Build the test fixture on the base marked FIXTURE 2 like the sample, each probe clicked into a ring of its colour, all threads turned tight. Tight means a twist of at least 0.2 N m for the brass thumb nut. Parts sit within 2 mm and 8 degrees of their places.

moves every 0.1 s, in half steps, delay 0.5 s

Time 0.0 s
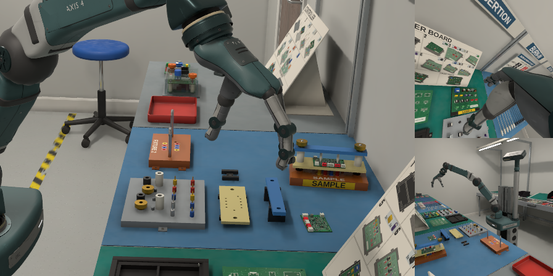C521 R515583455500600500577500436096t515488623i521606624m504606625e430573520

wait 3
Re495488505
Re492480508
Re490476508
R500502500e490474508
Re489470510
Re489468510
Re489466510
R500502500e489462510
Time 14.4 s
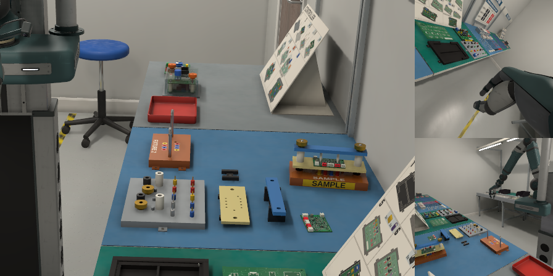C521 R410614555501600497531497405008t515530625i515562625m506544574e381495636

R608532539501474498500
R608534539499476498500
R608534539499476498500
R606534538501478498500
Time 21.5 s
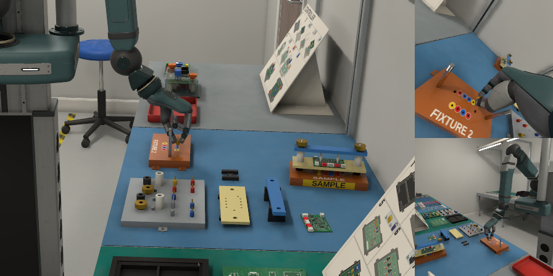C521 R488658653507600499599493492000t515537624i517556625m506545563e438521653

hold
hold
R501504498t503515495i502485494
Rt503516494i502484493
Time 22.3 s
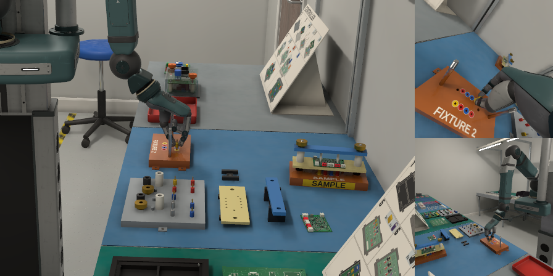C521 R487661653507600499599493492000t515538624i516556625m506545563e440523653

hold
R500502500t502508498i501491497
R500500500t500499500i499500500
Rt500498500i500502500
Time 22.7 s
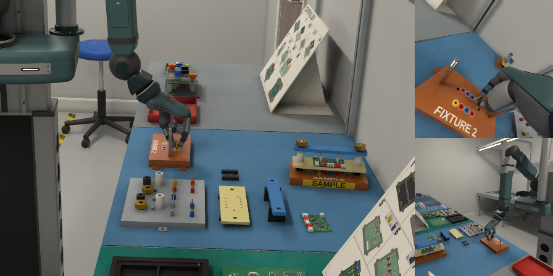C521 R487661653507600499599493492000t515538624i516556625m506545563e440524653

R500498500t500496500i500504500
R500492500t500495500i499506500m500500502
R498486499t500494500m500497504
R492478500t500497500i499503500m500500505
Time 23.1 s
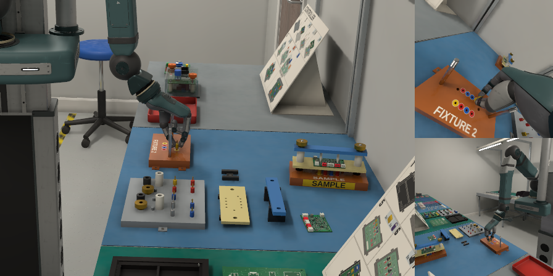C521 R487661653507600499599493492000t515537624i516557626m506545563e440524653

R485476502m500498505
R481480503m500500506
R483488502m500500505
R489496501m500501504
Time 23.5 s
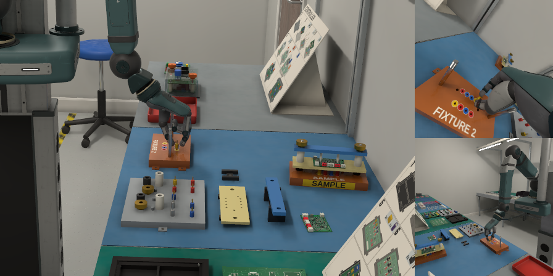C521 R487660653507600499599493492006t515532624i516562626m506544564e439522653

Rm500500502
R500500500m500500502
hold
hold
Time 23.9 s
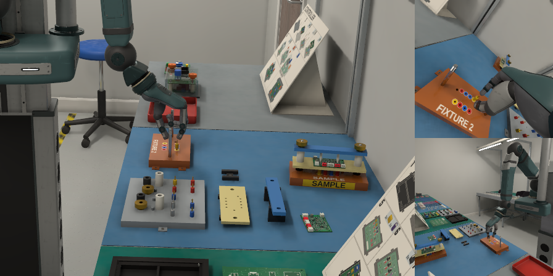C521 R484655654507600499599493492007t515531624i515563626m507543571e435518654

R498504499499500502500
R498506499
R500506500
R500506500
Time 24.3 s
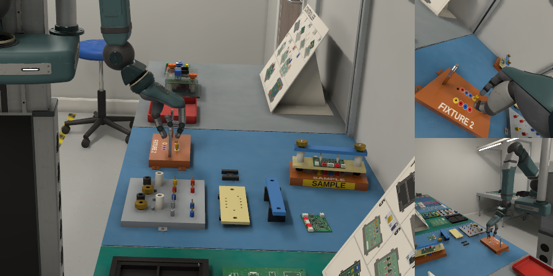C521 R483655654507600499599493492008t515531624i515563626m507543574e435518654

hold
hold
hold
R501508498
R501512498
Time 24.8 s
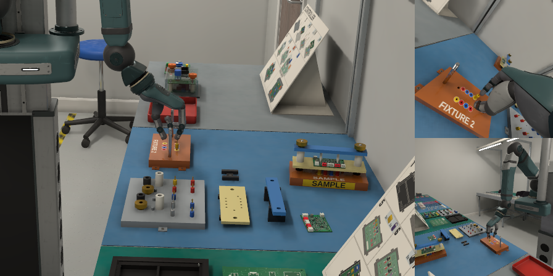C521 R483656654506600499600494493008t515531624i515563626m507543574e436519654

R500516500i500502500
R500518500
R498516499i499505501
hold
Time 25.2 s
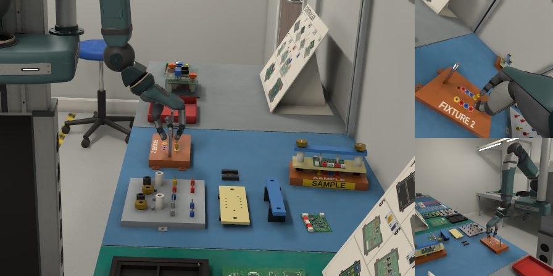C521 R483656654506600499600494493007t515531624i515562625m507543574e436519654

Ri499505502
Ri499505502
hold
R498502499
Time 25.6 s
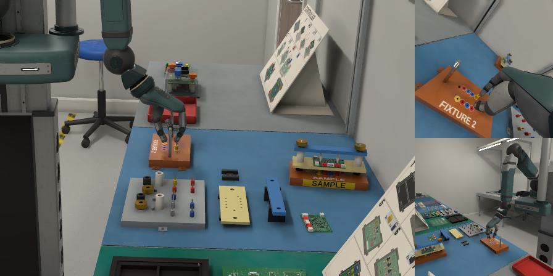C521 R484658653507600499599493492006t515531624i516561624m507543574e438520653

R498492499501502502500i499505501
R501468496i499504501
R503444490500502500500i500501500
R505430466500508500500i500497499
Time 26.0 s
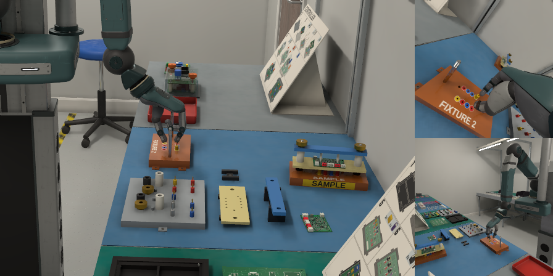C521 R483658653507600499599493492007t515531624i515562625m507543574e438520653

R512428441499514502500
R517442420499520502500
R519460404500522500500i500499500
R519478395500524500500
